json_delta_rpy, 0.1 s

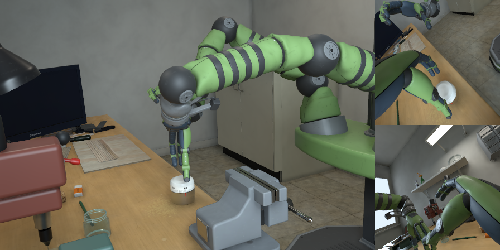R 719 -63 206, 34 93 -13, 70 -16 70, 95, tips 15 -14 145, 23 96 144, 6 96 144. L 769 97 89, 0 -2 -100, 20 98 -2, 91, tips 15 11 145, 23 -95 144, 6 -94 144. Camera 1087 916 413, -37 -90 -24, -91 40 -7

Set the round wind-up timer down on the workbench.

{"left": {"position": {"x": -5.1, "y": 0.9, "z": 17.5}, "grip": 0.81, "thumb": {"thumb_x": 0.0, "thumb_y": 2.7, "thumb_z": -0.9}}}
